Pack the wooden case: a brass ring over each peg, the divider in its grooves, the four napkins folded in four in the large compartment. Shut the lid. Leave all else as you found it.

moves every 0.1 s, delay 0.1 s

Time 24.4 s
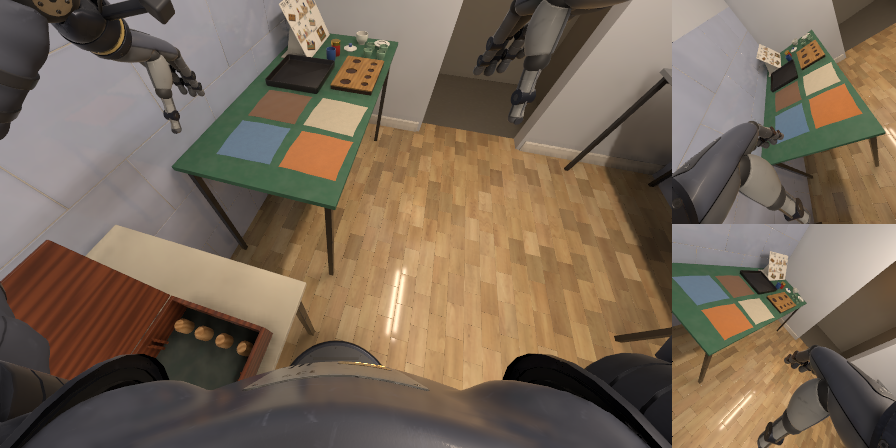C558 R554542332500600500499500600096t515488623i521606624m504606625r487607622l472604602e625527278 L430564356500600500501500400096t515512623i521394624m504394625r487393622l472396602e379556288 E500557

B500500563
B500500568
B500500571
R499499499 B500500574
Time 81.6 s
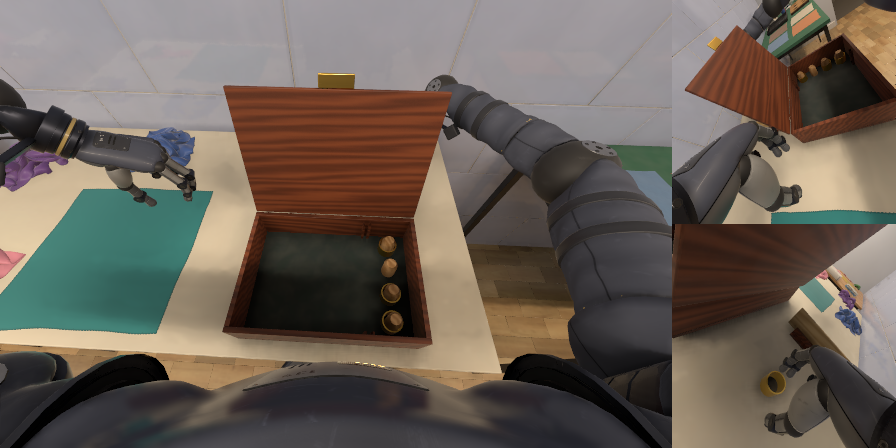C558 R533623374501600499404501473061t515509625i524585625m507585625r490540566l478539560e587564313 L420588322500600500405500469049t515486625i523421625m506422625r490460566l479461560e362555248 E500557

R486504497
hold
hold
R501500500
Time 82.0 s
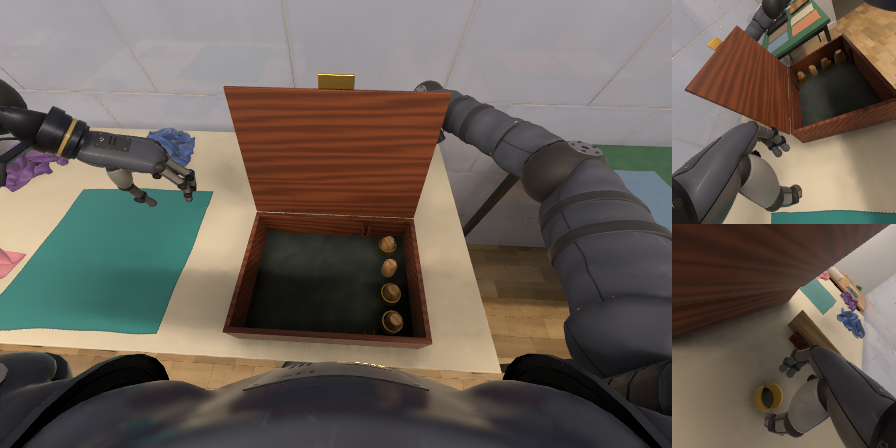C558 R528625373501600500404500472061t515509625i524585625m507585625r490540566l478539560e584565314 L420588322500600500405500469049t515486625i523421625m506422625r490460566l479461560e362555248 E500557

hold
R500502500t500502500i499498500m500498500
R500506500t500507500i499496500m500496500r500501499l500500498
R500510500t500501500i500499500m500499500r500501500l501500500
R500515500t500507499i500496500m500496499r500500499l501500499
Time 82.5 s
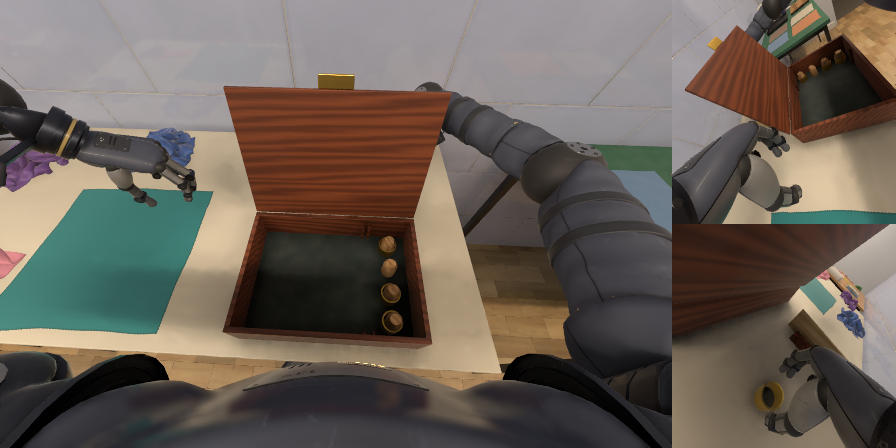C558 R528626373500600500404500472057t515511625i523583625m507583626r490540565l478539559e584566314 L420588322500600500405500469049t515486625i523421625m506422625r490460566l479461560e362555248 E500557

R500515500t500499500i500499500m499500500r500500501l500500501
R500512500
R500507500i500501500m500501500
R500503500
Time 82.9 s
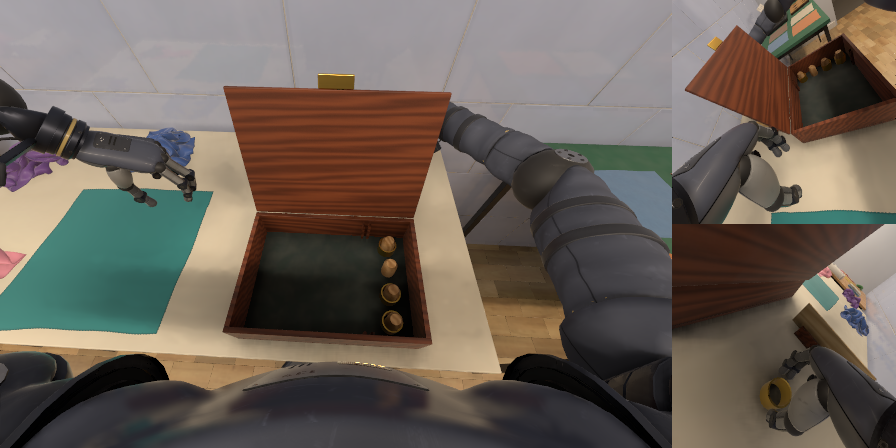C558 R528632373500600500404500472053t515513625i523581625m506582625r490540566l478539560e582569314 L420588322500600500405500469049t515486625i523421625m506422625r490460566l479461560e362555248 E500557

hold
hold
Rt500505500i500495500m500495500
hold
Ri500495500m500495500
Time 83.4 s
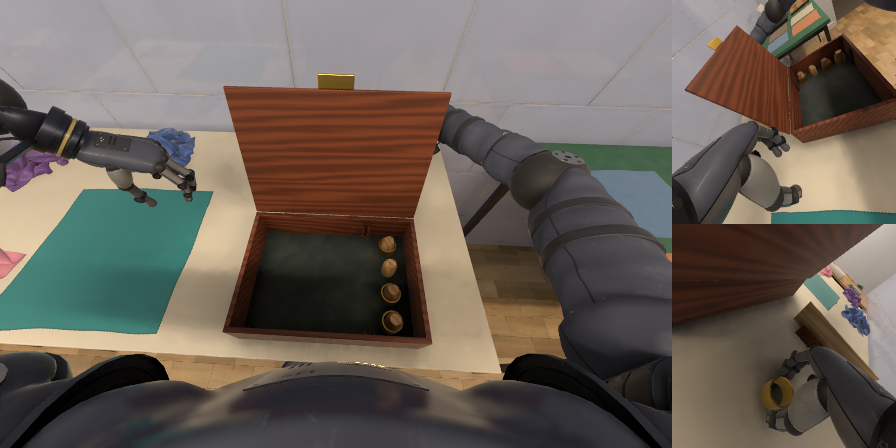C558 R528633373500600500404500472047t515516625i523578625m506578625r490540566l478539560e582569314 L420588322500600500405500469049t515486625i523421625m506422625r490460566l479461560e362555248 E500557

Rt500504500i500495500m500495500
Rt500504500i500495500m500495500
Rt500504500i500495500m500495500
Rt500501500i500495500m500495500
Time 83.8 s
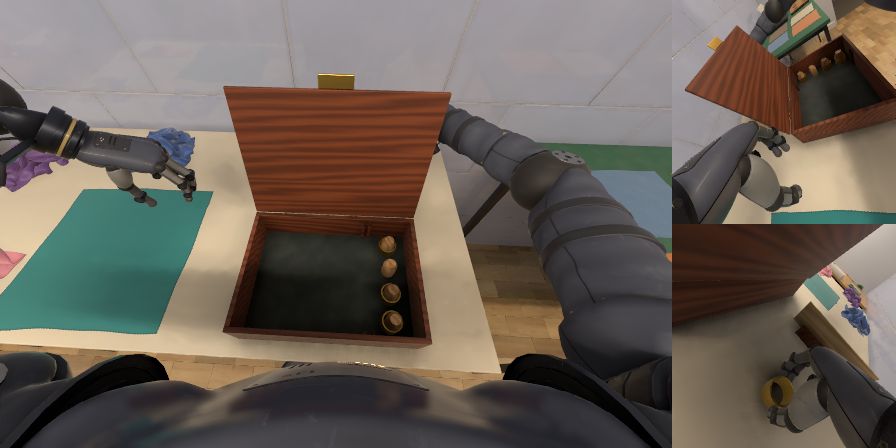C558 R528633373500600500404500472038t515519625i524572626m506572625r490540566l478539560e582569314 L420588322500600500405500469049t515486625i523421625m506422625r490460566l479461560e362555248 E500557

Rt500504499i500498500m500499500
Rt500511498i500496499m500497499r500500498l501500498
Rt501519496i499494498m500495498r500500497
Rt501518496i499492498m500493497r500500497l501500497
Rt502518496i499490498m500491497r500500497
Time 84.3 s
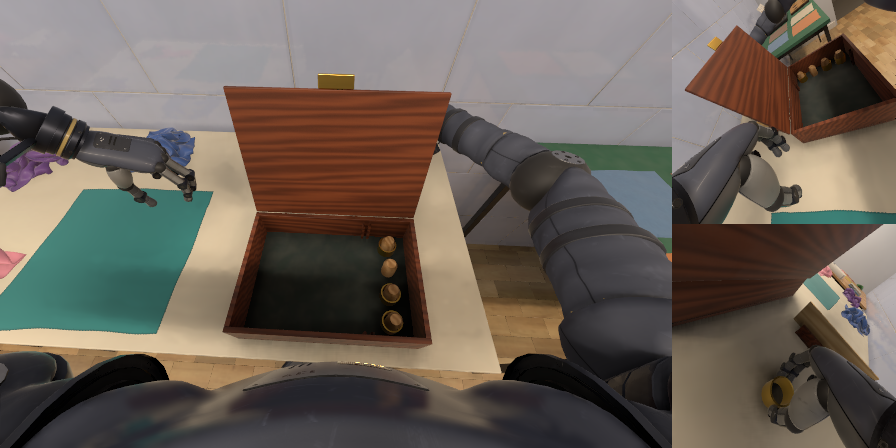C558 R528633373500600500404500472036t515520624i524572625m506572625r490540564l479539558e582569314 L420588322500600500405500469049t515486625i523421625m506422625r490460566l479461560e362555248 E500557

Rr500500497l501500497
Rr500500497
Rr500500497l500500498
R501496500r500501497l500500498
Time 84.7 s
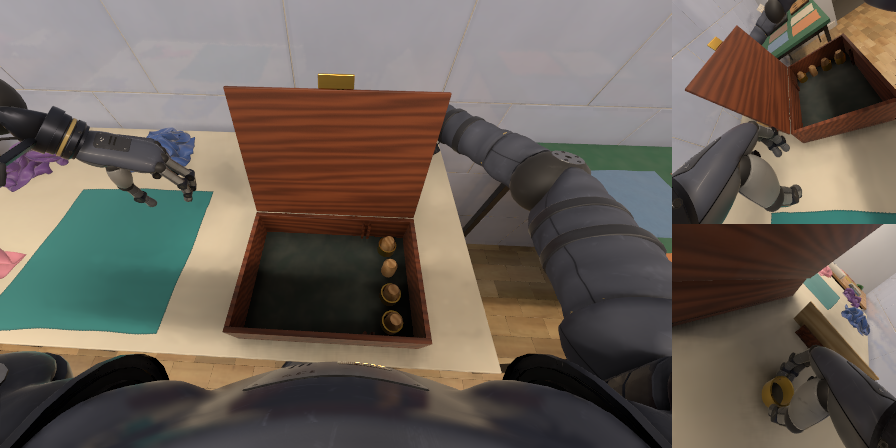C558 R528633373500600500404500472035t515521624i524571625m507572625r490540560l479539555e582569314 L420588322500600500405500469049t515486625i523421625m506422625r490460566l479461560e362555248 E500557

R503490501
R508482502r500501498l500501498
R514475502500501500500
R522475501e517484496
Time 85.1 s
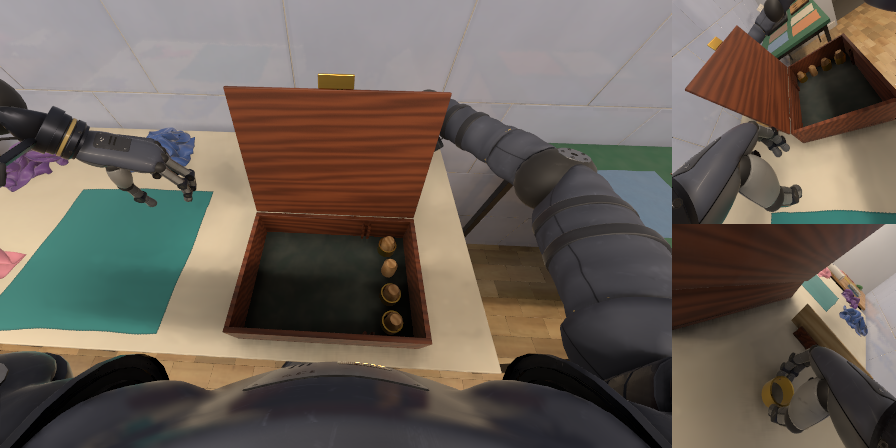C558 R530628374500600500404500472035t515521624i524571625m507572625r491541558l479540553e584567314 L420588322500600500405500469049t515486625i523421625m506422625r490460566l479461560e362555248 E500557

R531481500500502500500r499501499l500501499
R538488500500503500500
R541493500500504500500
R542495500500504501500
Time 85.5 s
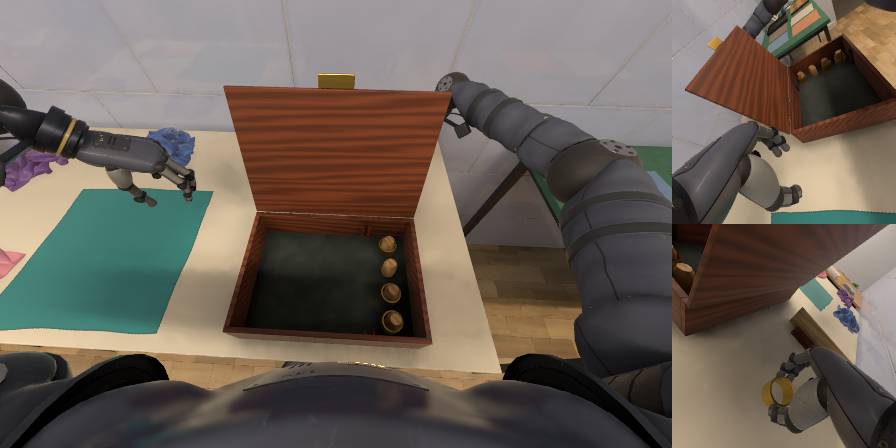C558 R545619374500600500403501476035t515521624i524571625m507572625r490542556l478541551e595562310 L420588322500600500405500469049t515486625i523421625m506422625r490460566l479461560e362555248 E500557

R543495499500503500500
R543495499500503500500e517493490
R543495498499504500500
R539495495500504500500
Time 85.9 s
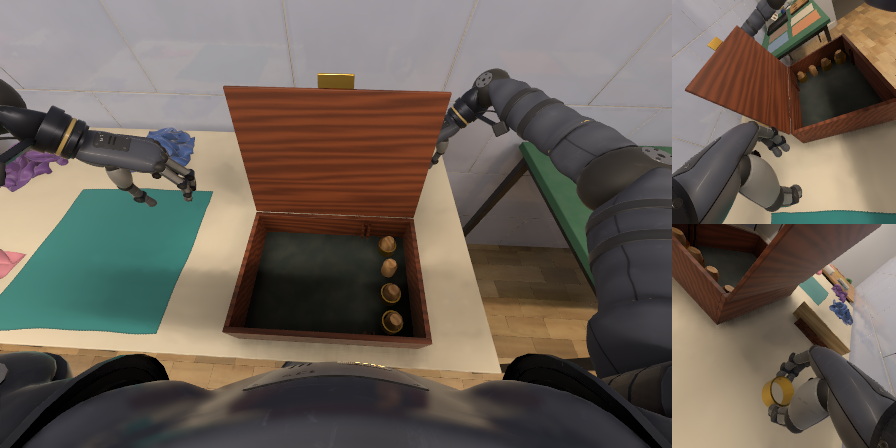C558 R561618374500600500402500481035t515521624i524571625m507572625r490542556l478541551e601561307 L420588322500600500405500469049t515486625i523421625m506422625r490460566l479461560e362555248 E500557

R532495490500504500500
R523494481500504499500
R512492471500504499500
R504492463500503500500
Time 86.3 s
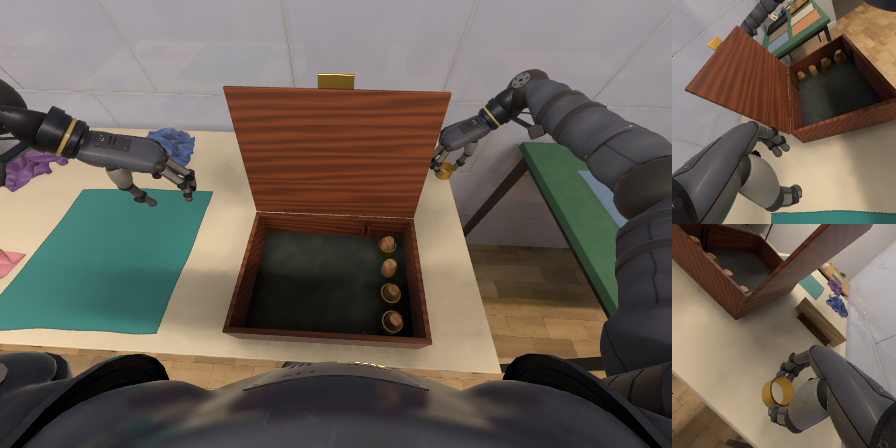C558 R575616369500600500401500487035t515521624i524571625m507572625r490542556l478541551e611560299 L420588322500600500405500469049t515486625i523421625m506422625r490460566l479461560e362555248 E500557

R500492458499503500500e532492463
R498492457499504500500
R497492457500504501500
R497493457500504501500
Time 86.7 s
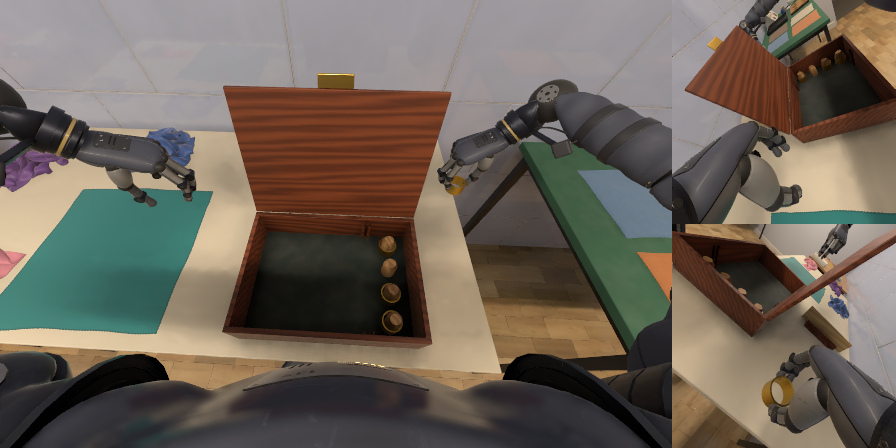C558 R576612350501600500400501493035t515521624i524571625m507572625r490542556l478541551e628557279 L420588322500600500405500469049t515486625i523421625m506422625r490460566l479461560e362555248 E500557

R497492457499504501500t503518496r500501499l500501500
R497492457499504501500
R497492458499503500500
R494493460499503500500
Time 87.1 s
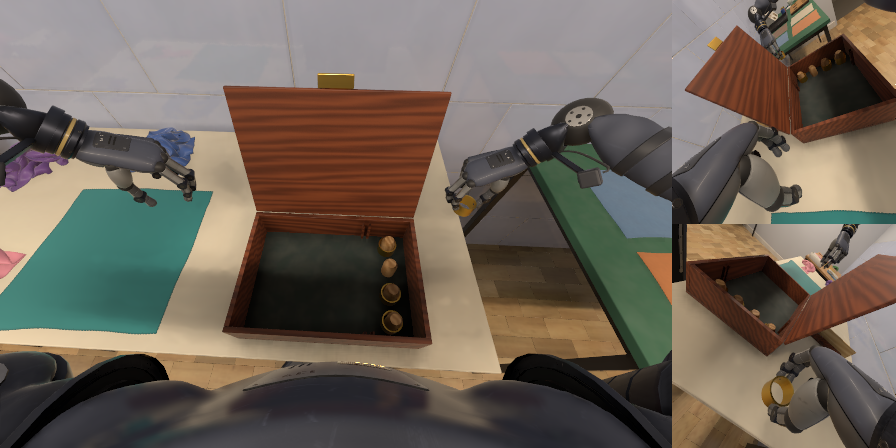C558 R575608330500600500400500499035t516521624i524571625m507571625r490543556l478542551e635554263 L420588322500600500405500469049t515486625i523421625m506422625r490460566l479461560e362555248 E500557

R488494464500504500500
R480495471500505501500
R471497478499505501500
R464498484499505500500
